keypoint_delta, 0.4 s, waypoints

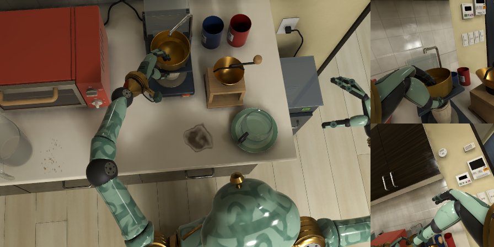R 344 866 326, -94 22 27, 17 -39 91, 81, tips 13 -10 103, 18 89 104, 3 90 105. L -24 1126 533, 58 77 27, 2 32 -95, 30, tips 13 -18 104, 18 -60 105, 4 -61 105. Camera 1309, 3 95 30, 100 -3 0

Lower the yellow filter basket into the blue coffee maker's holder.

R500500500500500500500500499 L500456485t500500500i500500500m500500500
